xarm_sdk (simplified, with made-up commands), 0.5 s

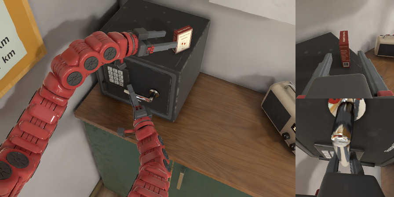R 723 195 150, 58 80 11, 6 9 -99, 19. L 819 105 372, 88 -36 -32, -38 -92 0, 52. Camera 206 -237 975, 50 34 -79, 57 -82 0
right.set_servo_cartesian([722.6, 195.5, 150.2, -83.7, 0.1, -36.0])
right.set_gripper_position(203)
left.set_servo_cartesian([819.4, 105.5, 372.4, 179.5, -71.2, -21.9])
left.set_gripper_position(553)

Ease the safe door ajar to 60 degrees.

right.set_servo_cartesian([690.1, 205.2, 153.5, -84.8, -2.8, -45.6])
right.set_gripper_position(0)
left.set_servo_cartesian([845.6, 93.5, 370.7, 179.9, -72.7, -22.7])
